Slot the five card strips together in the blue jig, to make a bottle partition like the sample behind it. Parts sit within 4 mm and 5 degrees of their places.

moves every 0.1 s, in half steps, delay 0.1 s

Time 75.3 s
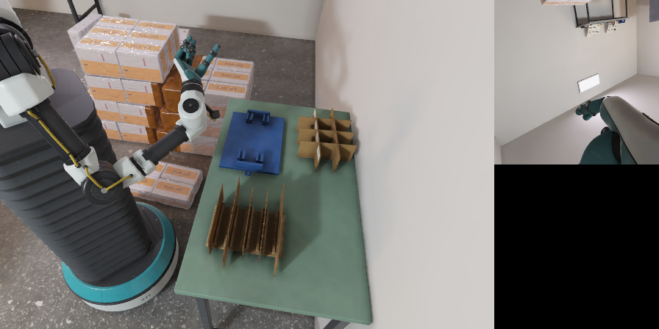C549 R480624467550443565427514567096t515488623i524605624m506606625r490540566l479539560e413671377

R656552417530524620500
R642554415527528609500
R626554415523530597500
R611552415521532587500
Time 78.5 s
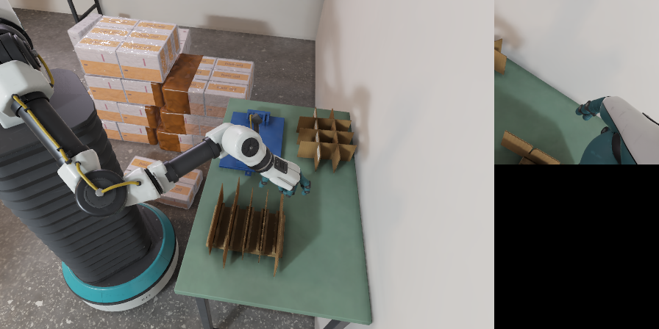C549 R535676380506599510599495486096t515488623i524605624m506606625r490540566l479539560e433641348

hold
R496494502
hold
R496494502
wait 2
R499512494t500509501i500487501m500491500
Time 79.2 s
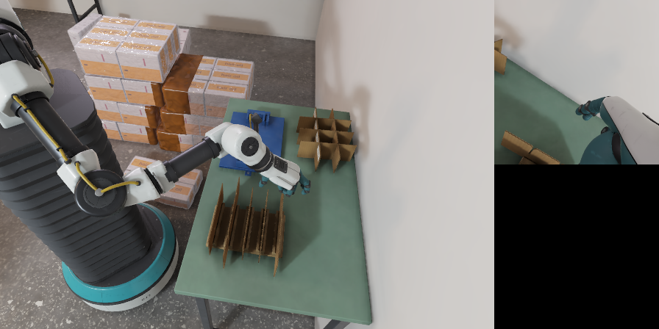C549 R535676380506599510599495486096t515488623i524605624m506606625r490540566l479539560e433640347

R501530482t500512501i500485501m500488500
R502558466t500513501i500487500m500488500
R504574455t500512500i500489500m500488500
R506586449t500513500i500488500m500488500
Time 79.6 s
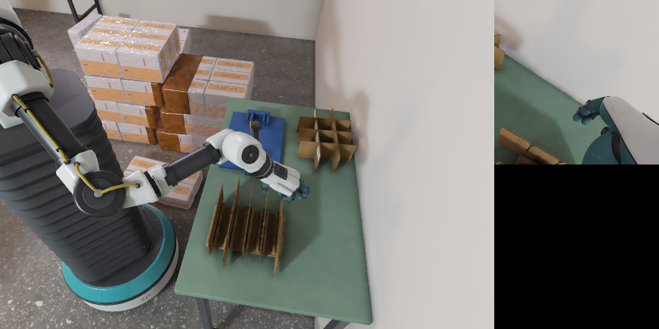C549 R536681377506599510599495486079t515499624i524591625m506595625r490540566l479539560e432641347

R505584452t500512500i500488500m500488500
R503566462t500512500i500488500m500488500
R499544474t500511500i500488500m500488500
R500518489t500510500i500488500m500488500
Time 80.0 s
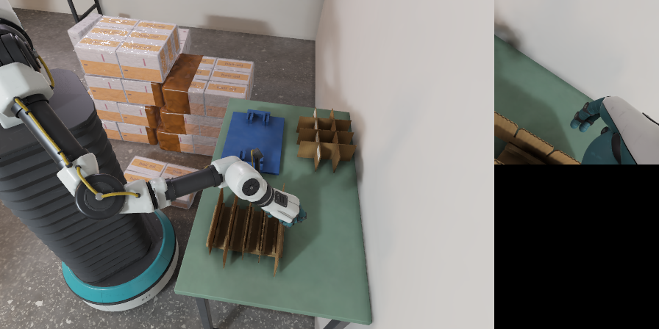C549 R537697368506599510599496486050t515514624i524576625m506580625r490540566l479539560e430646350

Rt500509500i500494500m500488500
R498496501t500508500i500496500m500495500
Rt500503500m500496500
R498496501i500499500m500499500
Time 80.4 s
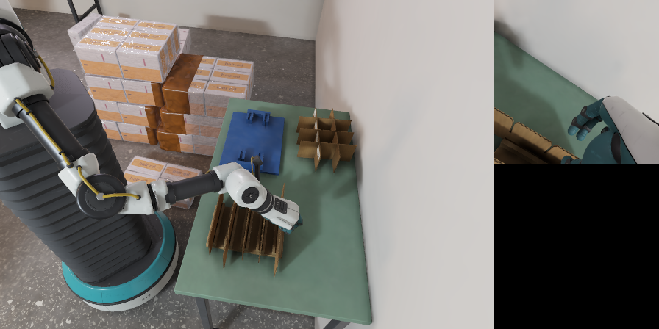C549 R537700366506599510599495486026t515525625i524566626m506566626r490540566l479539560e430647351

R496504502t500504499i500497499m500496499r500500499l500500499
R495514498499502498500t500503499i500499499m500498499
R493528499t501507498i500497499m500497499r500500498l500500498
R493538499t500500501i500502501m500501501r500500501l500500501
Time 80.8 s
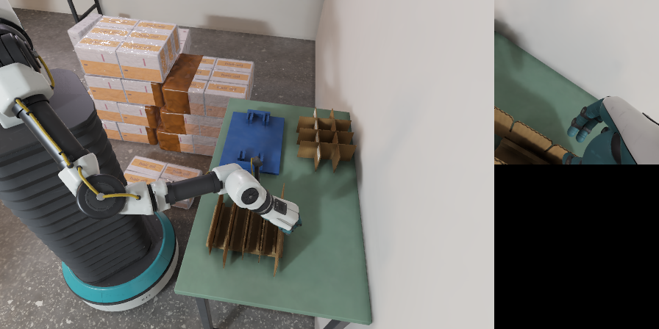C549 R537701366506599510599495486021t515528624i524564625m506564625r490540566l479539559e429647351

R496540502i500502501r500500501l500500501
R498534501
R499520503t500499500m500501500
hold
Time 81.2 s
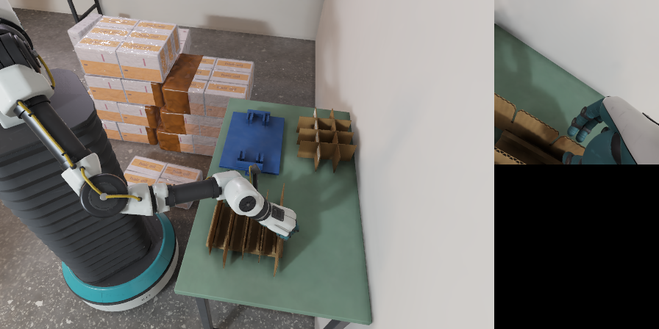C549 R536709366507599510599495485021t515529625i524565626m506564626r490540566l479539560e429651355

hold
hold
Rt500505500i500494500m500495500
hold
R498498501t500505500i500494500m500494500
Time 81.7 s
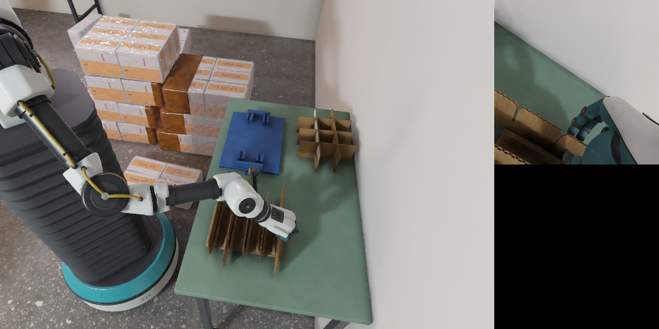C549 R536710366507599509599495485021t515529624i524565626m506565626r490540566l479539560e429652356

Rt500505500i500494500m500494500
Rt500504500i500494500m500494500
Rt500504500i500494500m500494500
Rt500505500i500495500m500494500
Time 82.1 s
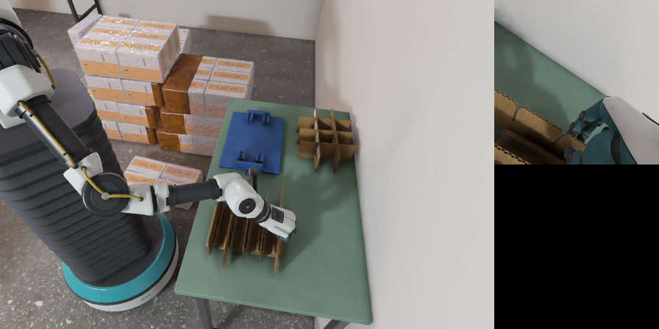C549 R536711365507599509599495485007t515535624i524557626m506557626r490540566l479539560e429652356

Rt500505500
Rt500503499i499497499m500498499
Rt501508497i498495498m500497497r500501498l500500498
Rt501512495i498494497m500495496r500500497l501500497
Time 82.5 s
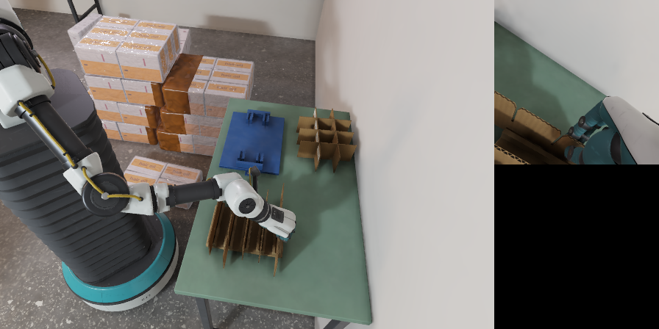C549 R536710365507599509599494485000t515538625i524552626m506553626r490540566l479539560e429652356

hold
R496488502t501512496i499493498m499494498r500500497l501501497
R496476502i499493498r500500497
R498458501r500500497l500500498
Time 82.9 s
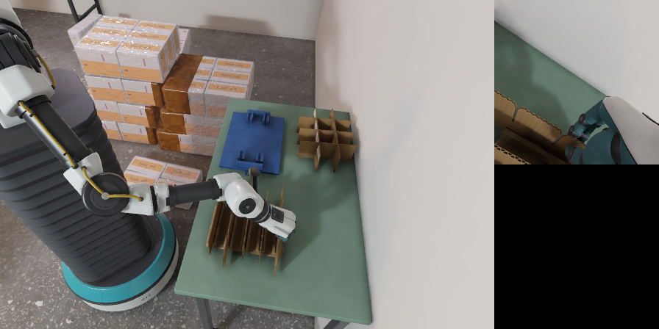C549 R536710366507599509599495485000t515539624i524552626m507552625r490540563l479539556e429652355

R498444501i498493497r500500497l500500498
R498442501
R496452502m500495497r500501497l500501498
R496470502
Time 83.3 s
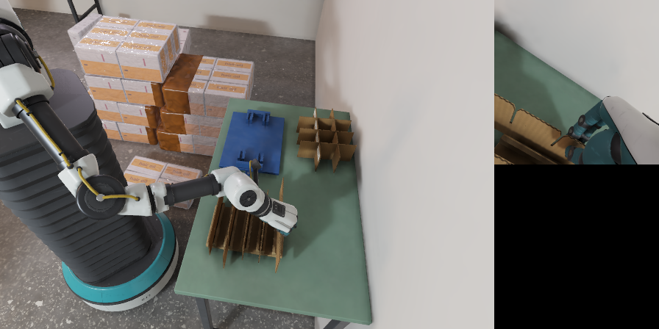C549 R536703365507599509599494485000t515538624i524551626m506552626r490540560l479540554e429648350

hold
Ri498494498r500501498l500501498
hold
hold
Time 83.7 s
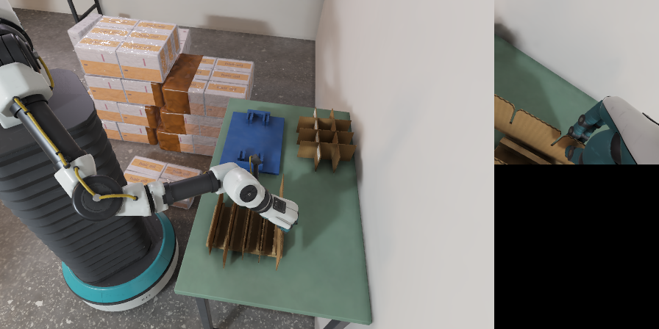C549 R536699366507599509599495485000t515538624i524551626m506552625r490541557l478541552e429646348

R500488520500502500500r499502499
R503480540
R507470574500502500500
R507464595500502500500
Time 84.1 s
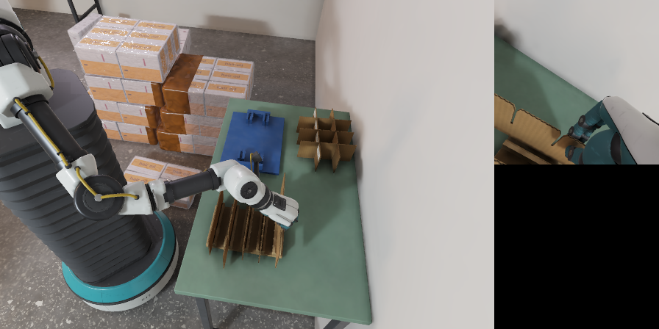C549 R536698367507599509599495485000t515538624i524551626m506552625r490542556l478542551e429647350

R507458613500504500500
R505456620500504500500
R504456621
R501458620
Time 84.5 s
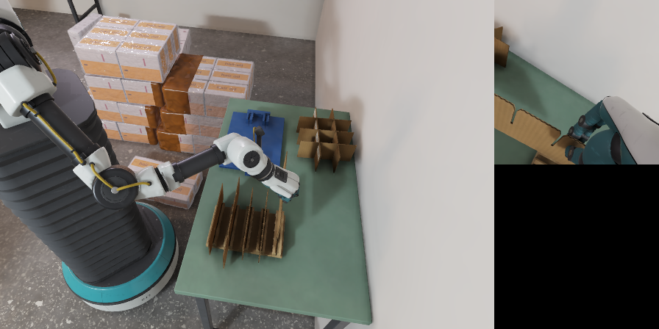C549 R538691388507599509598495482000t515538624i524551626m506552625r490543556l478542551e433654364

R495464622
R494474623
R491484627
R488492626
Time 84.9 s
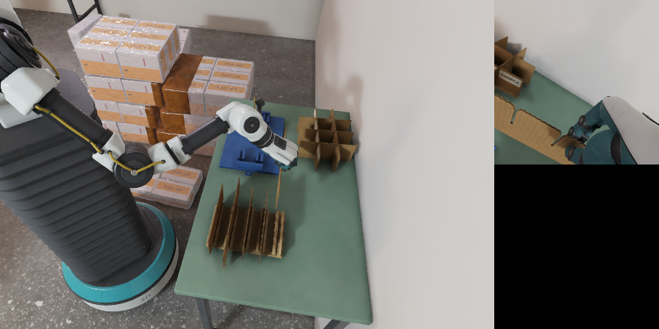C549 R538685410507599509598495482000t515538624i524551626m506552625r490543556l478542551e436659385

R485498627
R482504622
R479518619
R479532615t502513496
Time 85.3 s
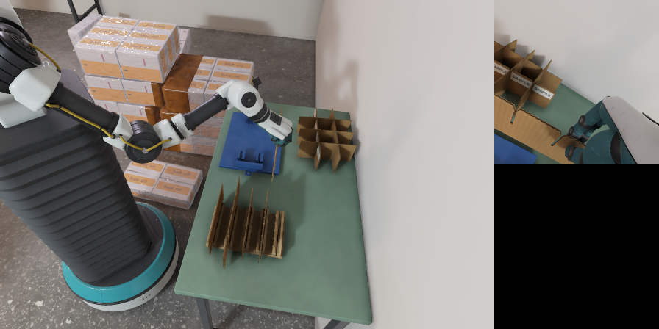C549 R536685434507599509598495482000t515538624i524551626m506552625r490543556l478542551e435660407

R477544615
R477548611
R476552607
R475552596
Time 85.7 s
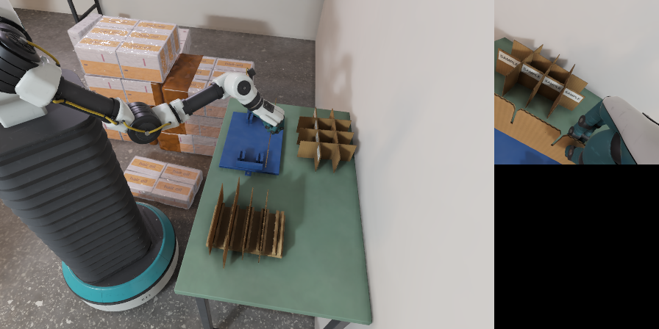C549 R532692455507599509598495482000t515539625i524552626m506552625r490543556l478542551e432658423

R480540573
R486526548
R493512523
hold
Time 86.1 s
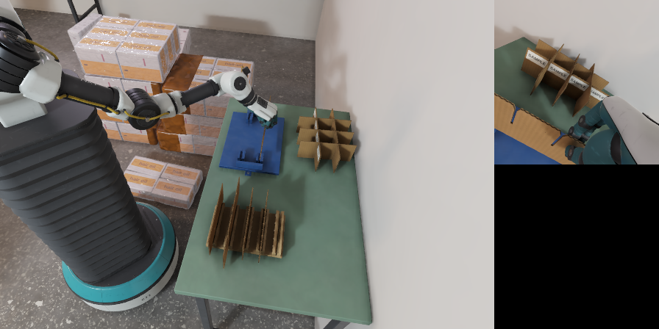C549 R529701470507599509598495482000t515539625i524552626m506552625r490543556l478542551e430655433

hold
hold
hold
R493502499501500497500
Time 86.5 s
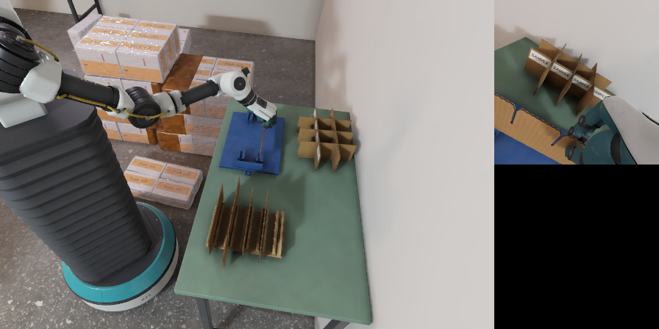C549 R529702471507599509598495482000t515539625i524552626m506552625r490543556l478542551e430654434

R492508497503498497500
R491514495503498497500
R494516496504498498500
R496516495505500498500
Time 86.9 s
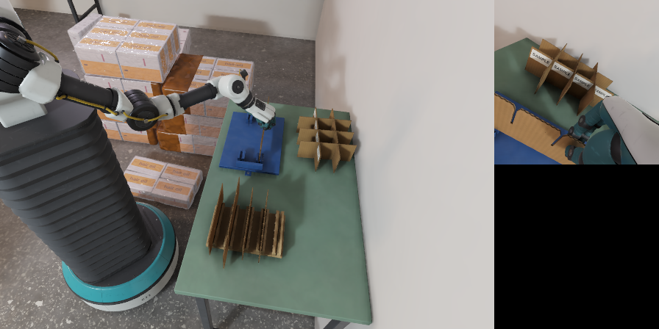C549 R528704471508599511598494483000t515539625i524552626m506552625r490543556l478542551e428656432

R497512493508500499500
R496510491
R496508491
R497510497497500499500
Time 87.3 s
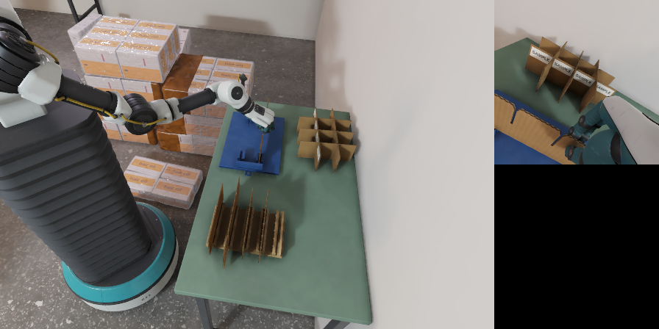C549 R528707470509599515598494483000t515539625i524552626m506552625r490543556l478542551e427658430

R498514501496500500500
R498516505494500501500
R498514505494500501500
hold
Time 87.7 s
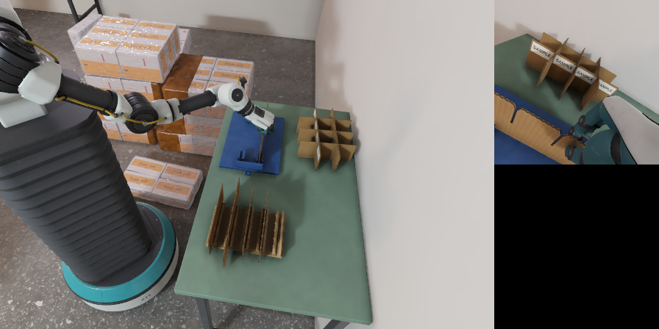C549 R528710470509599512598493483000t515539625i524552626m506552625r490543556l478542551e428657431

R496500502
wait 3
Rt501506498i499497499m500497499
Rt501500500i500499500m500499500
Rt500498500i500502500m500502500
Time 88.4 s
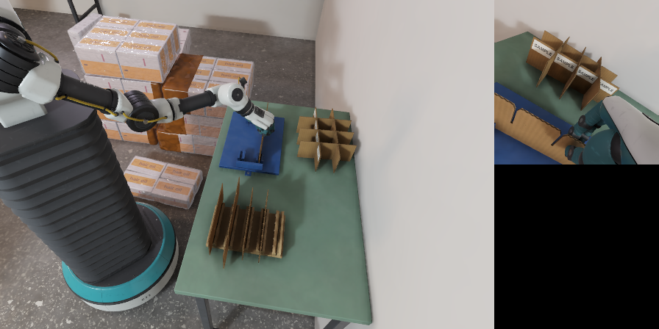C549 R528711470509599511598493483000t515538625i524552626m506552626r490543556l478542551e428656432

Rt500496500i500504500m500504500
Rt500490500i500512499m500512500r500499502l500499501
Rt500488499i501516498r501496503l501498505
Rt500494500i500512499m500508500r500499505l500499504
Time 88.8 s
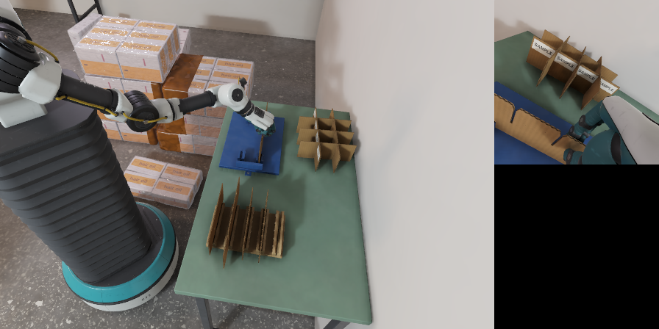C549 R528711470509599510598493483013t515531625i524557627m506560626r490542557l478541551e428656432

Rt500499500i500505500r500499504l501498504
Rt500502500r500501505l500499504
Rl501499504
R498486501i500499500r500501503
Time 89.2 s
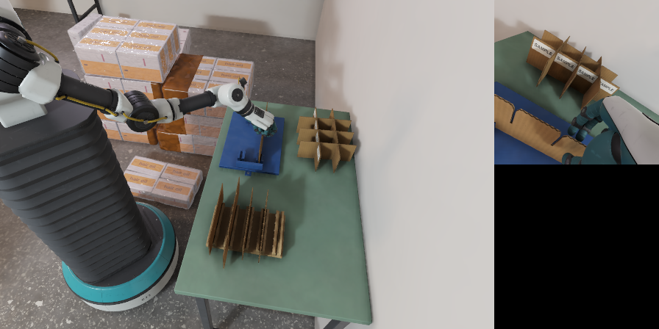C549 R528711470509599510598493483023t515528624i524566626m507565626r490541563l478539557e428656432

R498470501r500500502
R495446494l500500501
R491428480498500501500r500499501
R482430451495500502500r500499501
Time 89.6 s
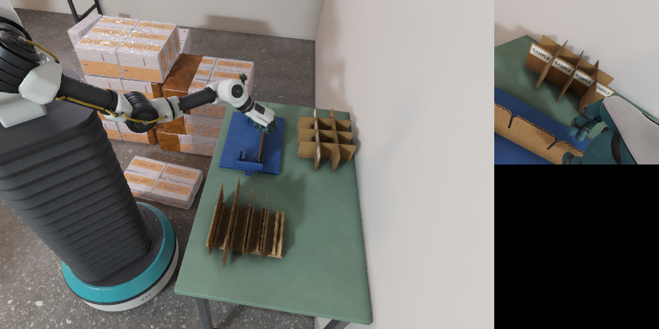C549 R528707470509599511598493483022t515528624i524565626m507565626r490541565l479539559e428657431

R475450419490500502500
R466474395488500503500
R463486387486500504500
R462490386486498504500
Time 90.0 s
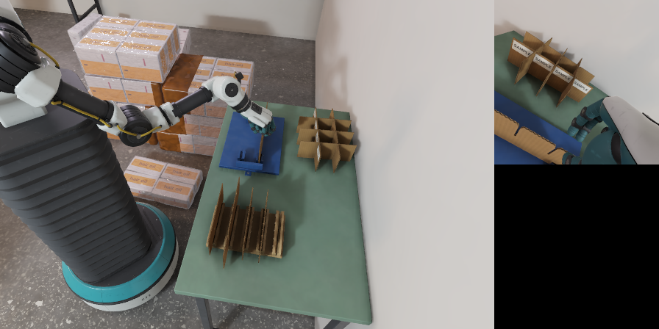C549 R524697457508600506598493483022t515528624i524565626m507565626r490540566l479539560e424663423

R462494386486498502500
R462496386486500502500
R462496386486500504500
R464496385486500504500
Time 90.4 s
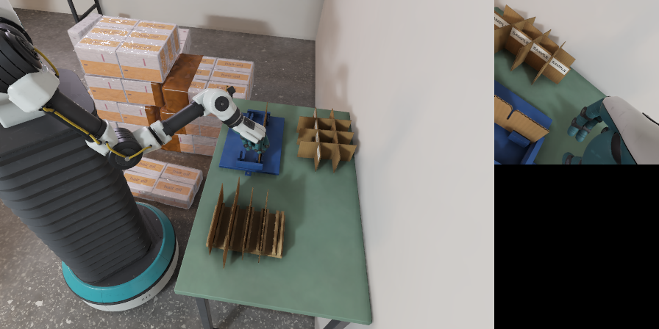C549 R516697432506600496599493485022t515528624i524565626m507565626r490540566l479539560e419670407

R464496385486500504500
R463498387488500503500
R463496387488500503500
R463498387486500504500
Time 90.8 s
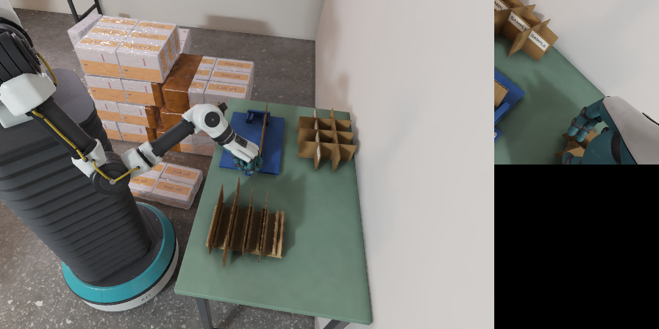C549 R511696412504599489599494485022t515528624i524565626m507565626r490540566l479539560e415672386

R463502387486500504500
R465508391486498504500
R467514396488498503500
R473514416490500502500
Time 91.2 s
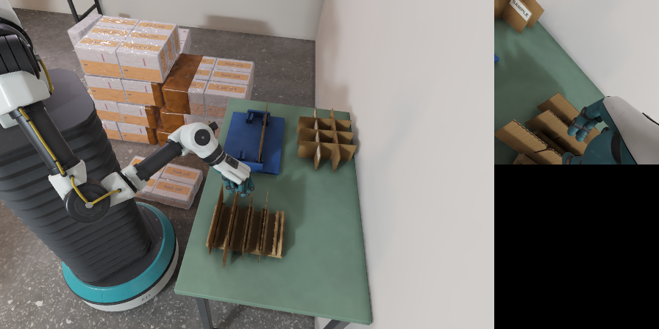C549 R503698388502598480599495487022t515528624i524565626m507565626r490540566l479539560e412665360

R479514439492500501500
R488508468
R494502487
hold
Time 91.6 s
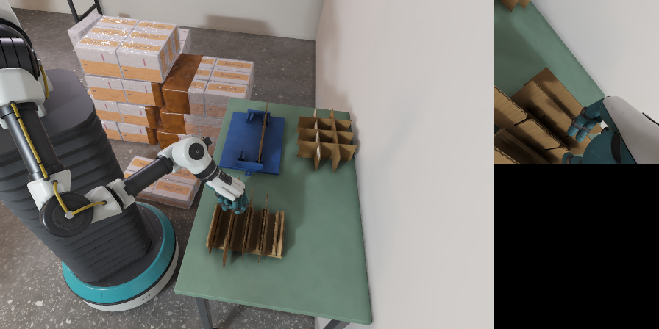C549 R500700377502597476599495487022t515528624i524565626m507565626r490540566l479539560e410654343

hold
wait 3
R501498502
R501500502
hold
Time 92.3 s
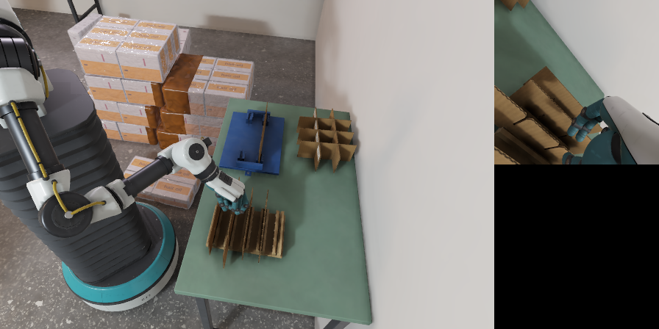C549 R500700377501597476599495487022t515528624i524565626m507565626r490540566l479539560e410653343

hold
hold
R499508503
R499522503
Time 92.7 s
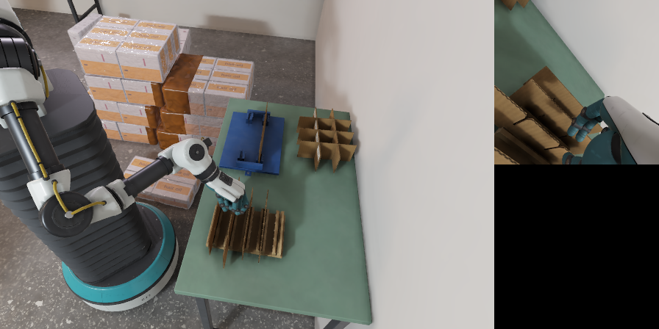C549 R500701377501597476599495487022t515528624i524565626m507565626r490540566l479539560e410654343

R500536504
R500542504
R500536504
R499528503
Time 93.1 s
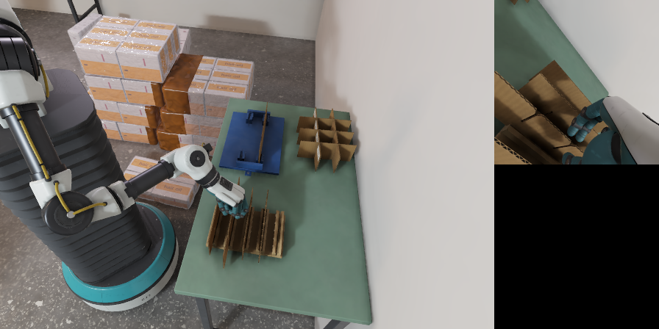C549 R500708377501597476599496487022t515528624i524565626m507565626r490540566l479539560e407658347

R501514502
hold
hold
Rt500505500i500494500m500494500
hold
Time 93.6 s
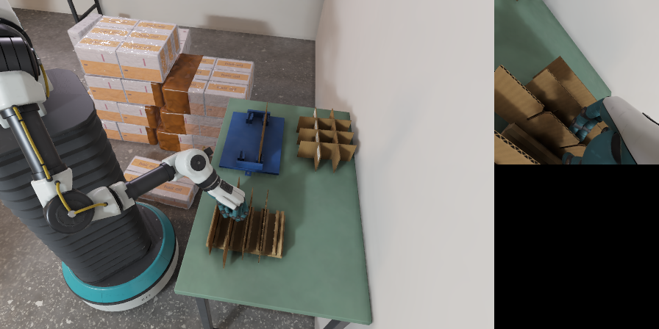C549 R500711377501597476599495487022t515528624i524565626m507565626r490540566l479539560e406661350

Ri500493499m500494499
Rt500504500i500493499m500494499
Rt499504500i500494500m500494500
Rt499504500
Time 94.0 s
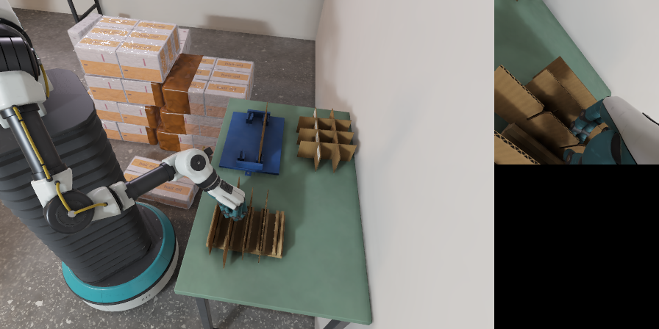C549 R500711377501597476599495487009t516533624i524557625m507558625r490540566l479539560e406661350

Rt500504500i500495500m500495500
Rt500505500
Rt500501500i500498500m500499500
Rt501505498i499497499m499498499r500500499l500500499
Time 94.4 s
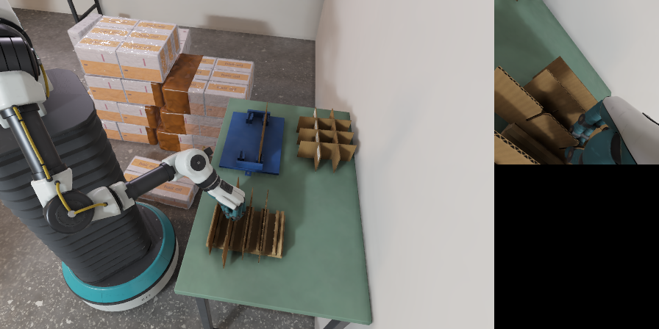C549 R500711377501597476599495487001t515537625i524552626m507552626r490540566l479539560e406661350

Rt501510496i498495497m499496497r500500497l501500498
Rt501512496i498494497m499495497l501500497
R499496503r500500497
R499484503m500495498r500500497l501500497
